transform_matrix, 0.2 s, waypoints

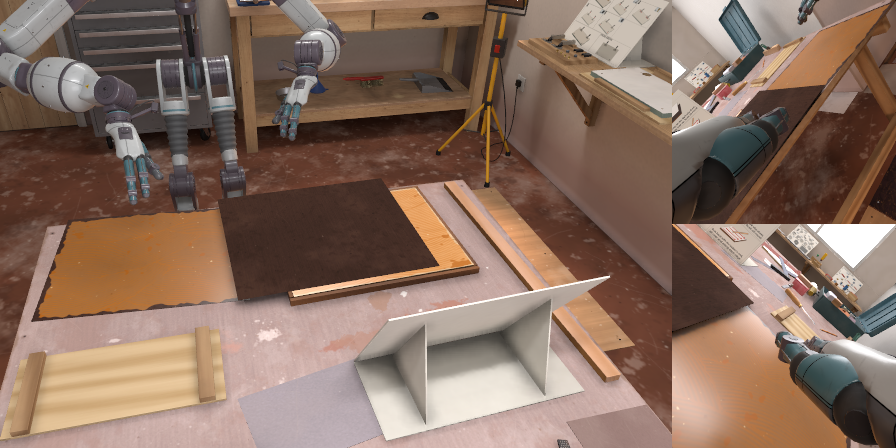R 712 -187 871, 16 -10 -98, 98 17 14, 33, tips 76 126 92, 37 176 121, 6 183 133. L 447 308 863, 17 6 -98, -89 44 -13, 35, tips 72 -128 92, 37 -177 119, 7 -189 126. Base. Camera 2102 10 1678, -79 20 -57, 24 97 2
right matrix: -0.157 0.975 0.157 0.712 0.979 0.174 -0.102 -0.187 -0.127 0.137 -0.982 0.871; gripper: 0.033; thumb: 0.076 0.126 0.092; index: 0.037 0.176 0.121; middle: 0.006 0.183 0.133
left matrix: -0.425 -0.888 0.174 0.447 -0.896 0.441 0.060 0.308 -0.130 -0.131 -0.983 0.863; gripper: 0.035; thumb: 0.072 -0.128 0.092; index: 0.037 -0.177 0.119; middle: 0.007 -0.189 0.126
base: 0.000 0.000 0.000

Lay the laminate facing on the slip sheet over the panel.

right matrix: -0.157 0.975 0.156 0.713 0.979 0.174 -0.103 -0.188 -0.127 0.137 -0.982 0.868; gripper: 0.035; thumb: 0.073 0.129 0.090; index: 0.038 0.177 0.120; middle: 0.006 0.189 0.126
left middle: 0.007 -0.190 0.126
